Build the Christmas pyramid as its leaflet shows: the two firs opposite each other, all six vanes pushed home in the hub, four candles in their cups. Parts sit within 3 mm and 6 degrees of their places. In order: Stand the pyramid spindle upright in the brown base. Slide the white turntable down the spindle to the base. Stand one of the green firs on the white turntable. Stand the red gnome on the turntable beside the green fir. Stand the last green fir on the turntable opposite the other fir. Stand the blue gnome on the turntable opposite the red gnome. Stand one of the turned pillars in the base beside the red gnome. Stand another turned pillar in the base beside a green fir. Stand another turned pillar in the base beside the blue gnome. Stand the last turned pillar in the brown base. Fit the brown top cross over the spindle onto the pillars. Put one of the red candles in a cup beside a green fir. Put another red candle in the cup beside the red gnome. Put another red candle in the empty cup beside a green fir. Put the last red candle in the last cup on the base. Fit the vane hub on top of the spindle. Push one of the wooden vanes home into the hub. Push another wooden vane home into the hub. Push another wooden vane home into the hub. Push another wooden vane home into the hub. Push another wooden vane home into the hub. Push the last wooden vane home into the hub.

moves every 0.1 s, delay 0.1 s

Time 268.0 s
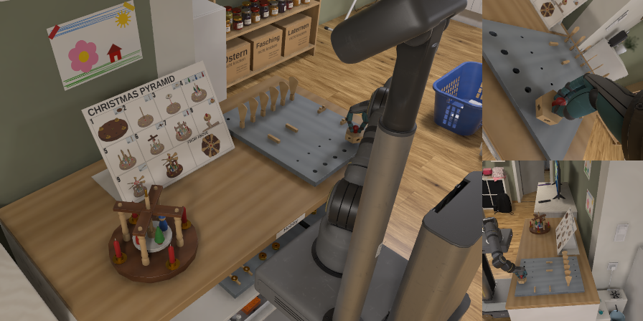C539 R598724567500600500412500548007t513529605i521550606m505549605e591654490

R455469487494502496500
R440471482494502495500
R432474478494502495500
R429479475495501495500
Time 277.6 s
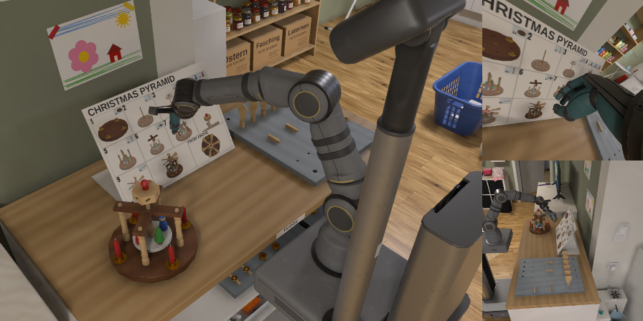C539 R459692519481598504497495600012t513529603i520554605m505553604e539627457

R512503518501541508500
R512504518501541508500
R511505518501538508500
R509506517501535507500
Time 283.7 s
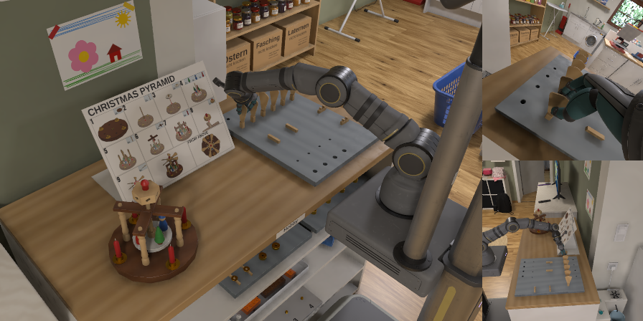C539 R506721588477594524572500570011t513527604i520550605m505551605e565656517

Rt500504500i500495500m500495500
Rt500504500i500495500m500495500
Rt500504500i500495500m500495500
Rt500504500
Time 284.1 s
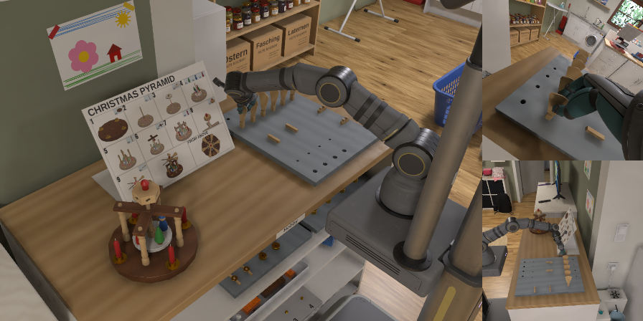C539 R506721588476594524572500570002t513531604i520545606m505545605e565656517

Rt500504499i499497499m500498499
R500499500t501510496i499495498m499496497
R500494500t502515494i498494497m499494496
R500488500
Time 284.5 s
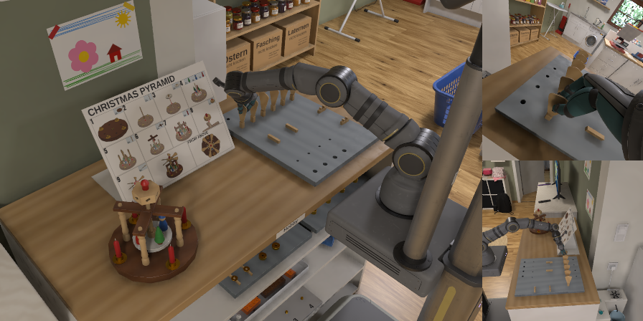C539 R506721588476594524572500570000t513532605i520543606m505543605e565656517

R501482500t501515494i498492497m500493496
R501481500
R501486500
hold
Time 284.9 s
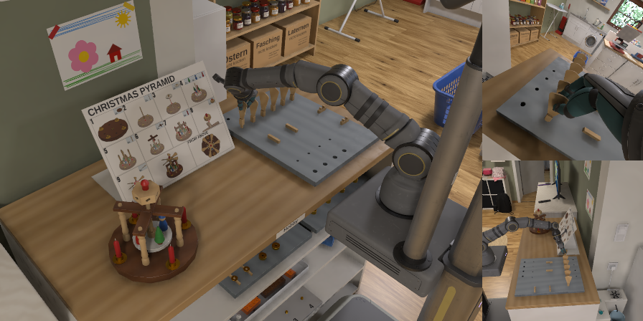C539 R506717588476594524572500570000t513533604i520543606m506543605e565654517

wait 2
R501499501
hold
R501498500500500501500
R501489498498499503500
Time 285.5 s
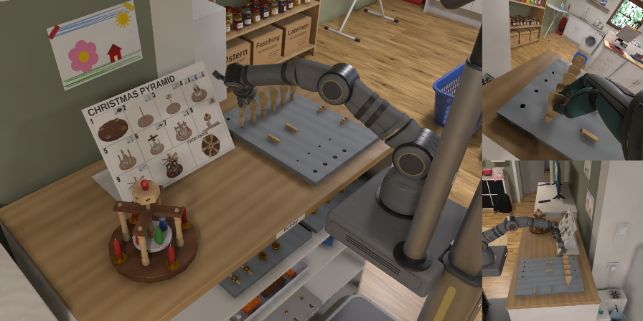C539 R506715588476594524572500570000t513533604i520543606m506543605e566654516

R502479492496498506500
R502469478492497512500
R503465463489495518500
R501468447486494522500
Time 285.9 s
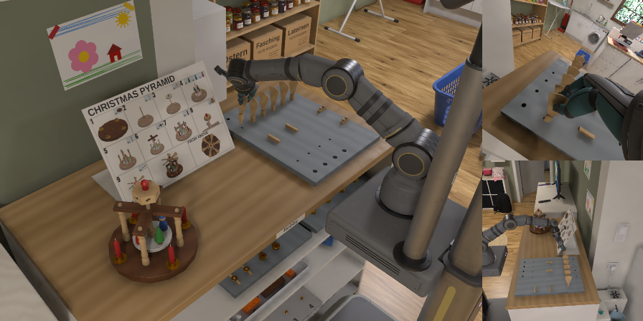C539 R506710585471593521570506571000t513533604i520543606m506543605e569648516

R497475437485493525500
R492484431485493525500
R486492429485494526500t502515495
R480500430486495525500e527478483
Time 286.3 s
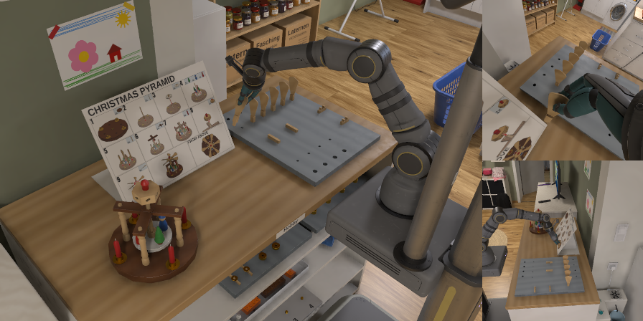C539 R505701568448585505561533572000t513533604i520543606m506543605e582633509

R474505432487495525500
R469508434488495525500
R465510435488495525500
R464509435488494525500
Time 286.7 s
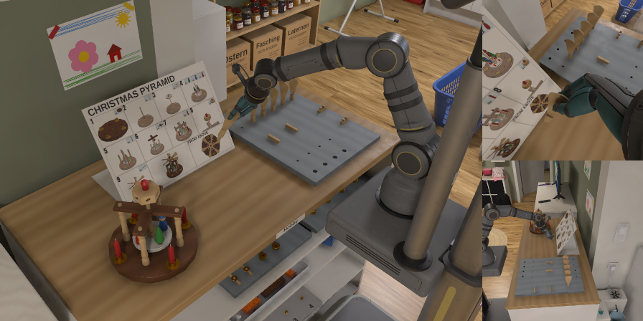C539 R497701546427568491544557569000t513533604i520543606m506543605e589627504

R465507435488494525500
R469503433487493525500
R473499432486493525500
R478494430485491524500
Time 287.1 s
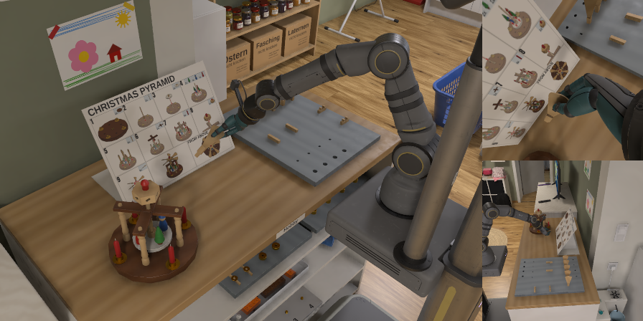C539 R485703525413545479523574563000t513533605i520543606m506543605e588626500

R482489430485490524500
R484485430484490524500
R485484431484490524500
R483485437484490522500
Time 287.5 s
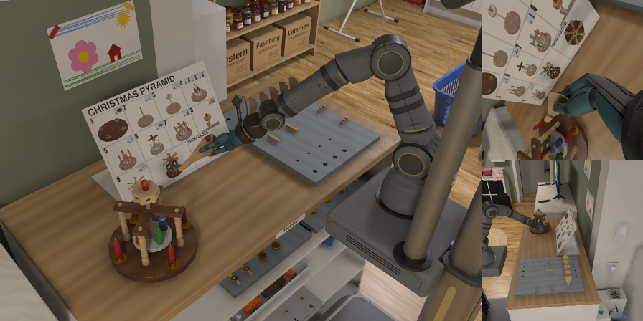C539 R478700503408517466497586552000t513533605i520543606m506543605e588626498

R481489445486490519500
R481492457490492514500t503515494m498493497
R482496469494495509500
R488498482
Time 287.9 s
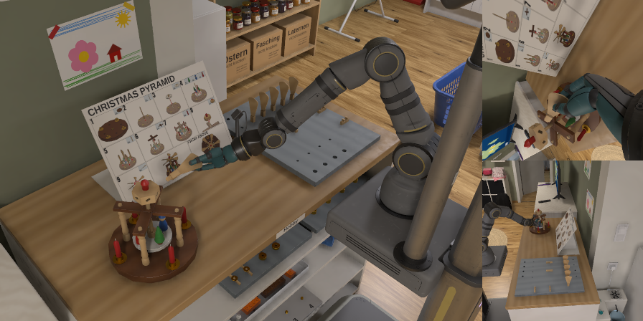C539 R473695484411492456474589537000t513533605i520543606m506543605e584628500

hold
hold
hold
hold
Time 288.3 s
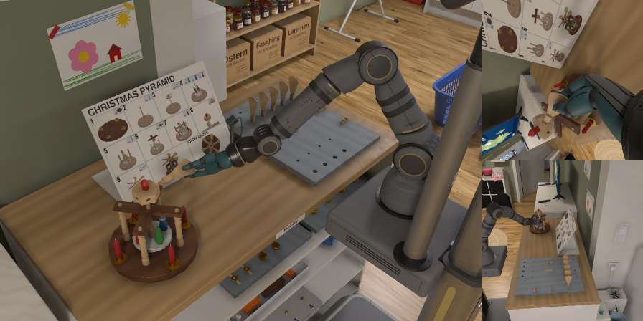C539 R470695480412487454469589534000t513533604i520543606m505543606e581630500

hold
hold
R500499502
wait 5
R500499501500499499500
R498499500501498499500
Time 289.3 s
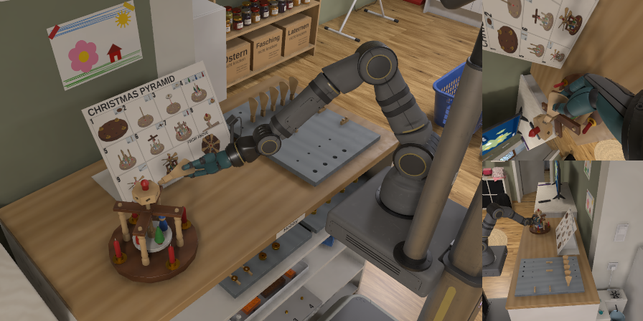C539 R469695480412487454469589534000t513533604i520543606m505543606e581630500

R497498499
R496499497501498499500
R495498495
R494499494
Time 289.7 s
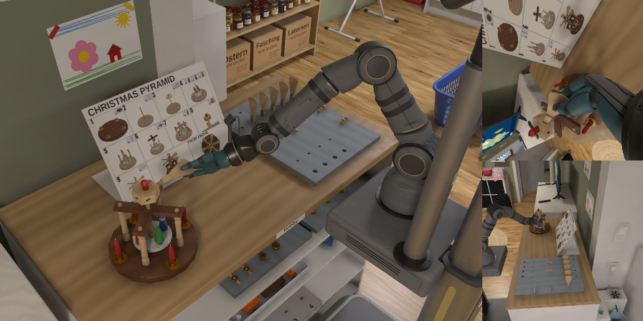C539 R468694479413489453470589534000t513533604i520543606m505543606e580630500

R494499494
hold
hold
hold
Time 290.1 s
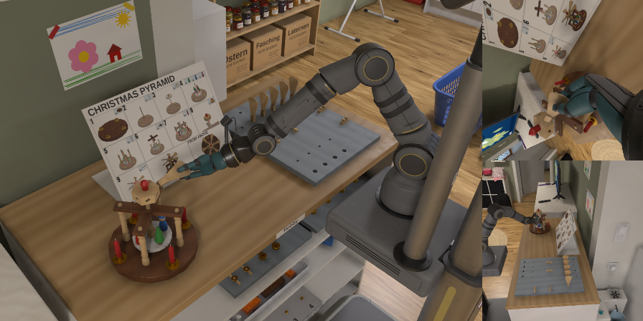C539 R467694477413489452470589534000t513533604i520543606m505543606e579631500

hold
R499500499
R498500497500501500500t501514494
R496500495
R496499494
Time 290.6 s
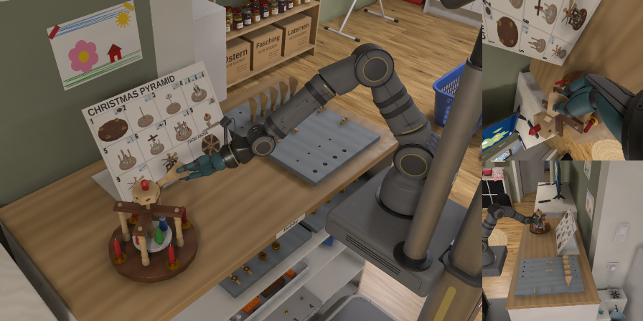C539 R466695477413489453470589535000t513533604i520543606m505543606e578631499

R497499496
R498499498
hold
hold
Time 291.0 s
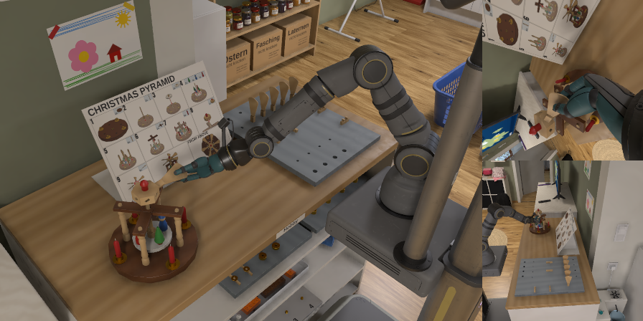C539 R465694475413489453470589535000t513533604i520543606m505543606e577631497

hold
Rt502511496i498494497m500495497
R501500502t500504499i499498499m500498499
R500501502t500499500i500501500m500501500
R500502503t500499500i500501500m500501500
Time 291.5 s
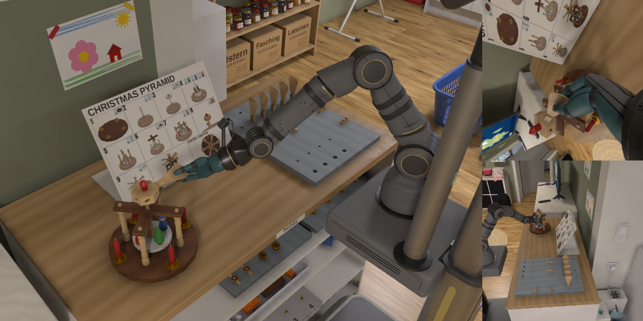C539 R465695475412489453470589535000t513532604i520543605m505544606e577631497

R499503502t500498500i500502500m500502500
R501503504t500498500i500503500m500503500
R507503510t500494500i500508500m499507500
R515503520t500489500i500514501m500512500
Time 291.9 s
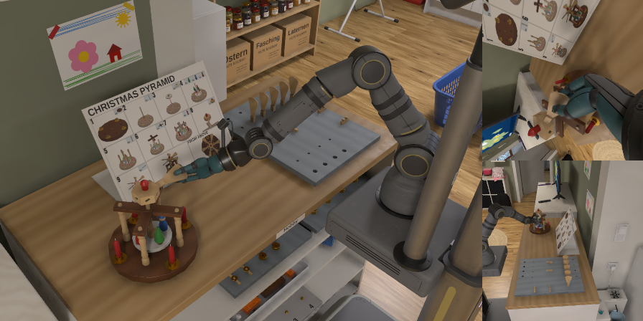C539 R465696476413489453470589535004t513530605i520546606m505546606e577632498

R525503533502501498500i500512500m500512500
R532504544504503496500e525488512
R534507555508505491500e528486506
R532510562512508487500t500499500e525487501
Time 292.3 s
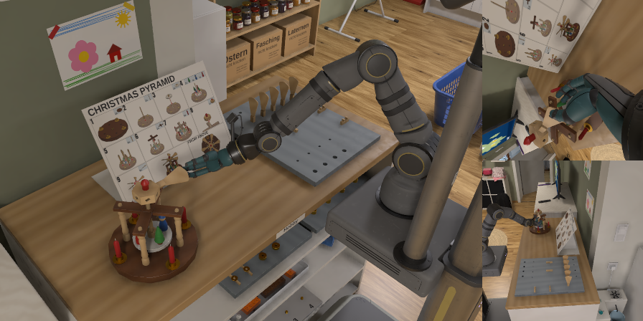C539 R472697485412492454473589537026t513520605i520558606m505559606e581630502

R527512568515510483500e520490498
R523513571516511481500t500504500i500496500m500496500e513493497
R520513572516511480500i500498499m500498499
R519513573516511480500t501509498i499496499m500496498
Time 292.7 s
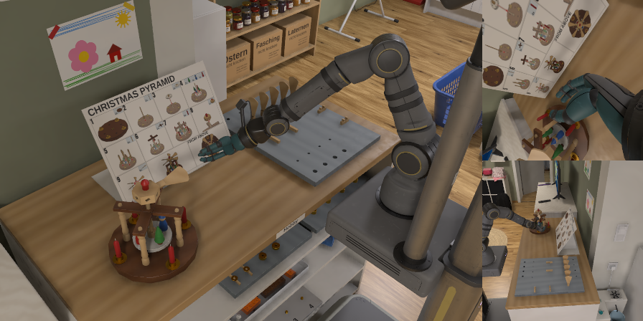C539 R480702506408514464492585552024t513521605i520557606m505558606e588627502

R519512573516510479500t500501500i500499500m500499500
R519510573515510478500t500505499i500497500m500497500
R521508573514509477500t500508498i500495499m500495499
R523506573513508477500t500499500i500499500m501500500e493507513
